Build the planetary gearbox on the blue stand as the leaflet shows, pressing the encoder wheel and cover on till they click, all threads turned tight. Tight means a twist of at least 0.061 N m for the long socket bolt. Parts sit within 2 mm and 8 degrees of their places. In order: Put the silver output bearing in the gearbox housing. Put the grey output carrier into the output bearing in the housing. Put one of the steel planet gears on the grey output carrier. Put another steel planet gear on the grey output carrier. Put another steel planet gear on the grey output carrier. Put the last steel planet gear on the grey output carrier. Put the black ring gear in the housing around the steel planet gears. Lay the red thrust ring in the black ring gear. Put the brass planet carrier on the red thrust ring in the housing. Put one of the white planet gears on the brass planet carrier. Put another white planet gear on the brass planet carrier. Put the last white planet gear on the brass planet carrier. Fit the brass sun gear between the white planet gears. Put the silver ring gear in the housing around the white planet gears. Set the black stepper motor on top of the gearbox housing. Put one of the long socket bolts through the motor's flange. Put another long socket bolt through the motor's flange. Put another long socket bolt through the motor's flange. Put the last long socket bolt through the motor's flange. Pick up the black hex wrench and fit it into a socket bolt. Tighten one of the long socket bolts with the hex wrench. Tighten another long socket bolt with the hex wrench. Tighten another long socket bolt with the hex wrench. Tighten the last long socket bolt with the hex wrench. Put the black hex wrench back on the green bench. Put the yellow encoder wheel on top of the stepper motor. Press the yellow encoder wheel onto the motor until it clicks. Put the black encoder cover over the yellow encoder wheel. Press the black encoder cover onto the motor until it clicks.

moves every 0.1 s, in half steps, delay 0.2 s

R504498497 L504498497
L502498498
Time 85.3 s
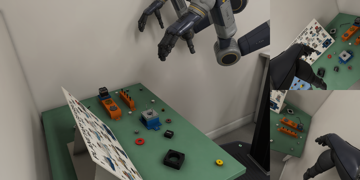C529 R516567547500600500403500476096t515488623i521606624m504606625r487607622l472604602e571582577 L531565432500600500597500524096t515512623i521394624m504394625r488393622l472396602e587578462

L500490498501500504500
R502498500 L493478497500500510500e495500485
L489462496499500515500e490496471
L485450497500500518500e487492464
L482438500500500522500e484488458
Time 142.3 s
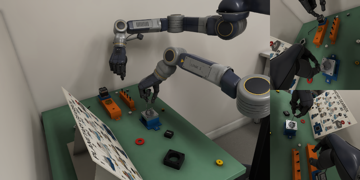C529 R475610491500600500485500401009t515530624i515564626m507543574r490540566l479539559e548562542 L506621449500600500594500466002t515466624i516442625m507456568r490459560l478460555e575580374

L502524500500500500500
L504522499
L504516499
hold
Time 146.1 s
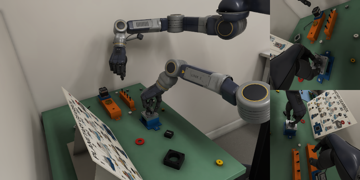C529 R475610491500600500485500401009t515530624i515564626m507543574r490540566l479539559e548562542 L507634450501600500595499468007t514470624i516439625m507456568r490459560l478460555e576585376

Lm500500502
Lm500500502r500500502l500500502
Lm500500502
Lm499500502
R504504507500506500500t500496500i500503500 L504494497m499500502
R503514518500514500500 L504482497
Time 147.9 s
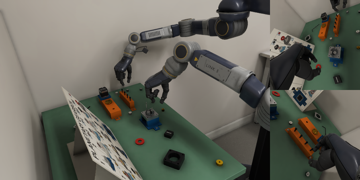C529 R475631517500600500429500429014t515526624i515567626m507544575r490540566l479539559e567572552 L513610427500600500591500459008t515470624i515436625m506457574r490460565l478461560e582579355

R503536544500532500500 L522498426500506500500
R503526534500524502500 L517498450500504500500
R502516522500516502500 L509500472
L506500489
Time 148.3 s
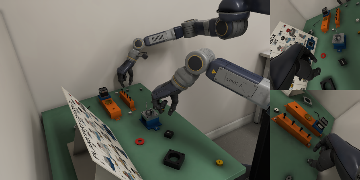C529 R475640527500600500414500449014t515526624i515567626m507544575r490540566l479539559e571574554 L518610408500600500588500453008t515470624i515436625m506457574r490460565l478461560e594582342

hold
hold
hold
R502498500
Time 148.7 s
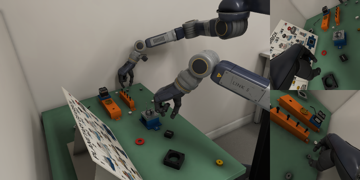C529 R475642530500600500410500456014t515526624i515567626m507544575r490540566l479539559e572575554 L519610404500600500588500453008t515470624i515436625m506457574r490460565l478461560e596583340

R502502500
R502510498
R502518498
R502520498
R502518498
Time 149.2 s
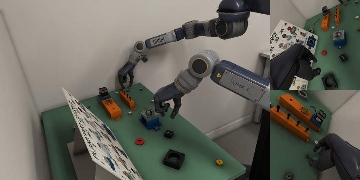C529 R475644530500600500410500456014t515526624i515567626m507544575r490540566l479539559e572576554 L519610404500600500588500453008t515470624i515436625m506457574r490460565l478461560e596583340

R502516500
R504512501
R504504499
hold
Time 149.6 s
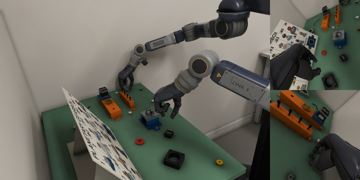C529 R474648530500600500410500455014t515526624i515567626m507544575r490540566l479539559e572578553 L519610404500600500588500453008t515470624i515436625m506457574r490460565l478461560e596583340

hold
Rt500506500i500494500
hold
Ri501494500
Rt500504500i501494500
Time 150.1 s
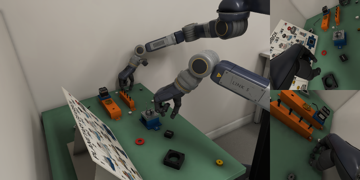C529 R475649530500600500410500456010t515529624i515564626m507543575r490540566l479539559e572579553 L519610404500600500588500453008t515470624i515436625m506457574r490460565l478461560e596583340

Rt500504500i501494500
Rt500504500i501494500
Rt500503499i500496498m500500499
Rt500505498i500494497m500500497r500500498l500500498
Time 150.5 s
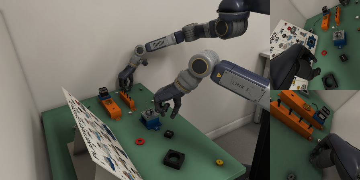C529 R475649530500600500410500456003t515533625i516559626m506543575r490540566l479539559e572579553 L519610404500600500588500453008t515470624i515436625m506457574r490460565l478461560e596583340

Rr500500497
R502498500t501508498i501493498m500500497r500500497l501500497
Ri501494499m500500497r500500497
Rm500500497l501501498
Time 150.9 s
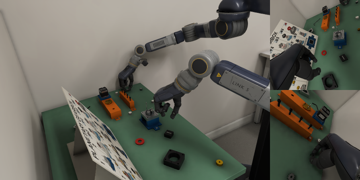C529 R475649530500600500410500456002t514533624i516557625m507544572r490540564l478539558e572579553 L519610404500600500588500453008t515470624i515436625m506457574r490460565l478461560e596583340

hold
R502492500t501506499i501493498m500500498r500501498l500501499
R502484500
R504476497e497480505
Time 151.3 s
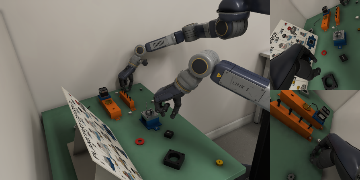C529 R475649530500600500410500456002t515534624i516558626m507544569r490540561l479540555e572579553 L519610404500600500588500453008t515470624i515436625m506457574r490460565l478461560e596583340

R505472493
R506468480500496500500
R511464461500488500500
R515456440500482500500
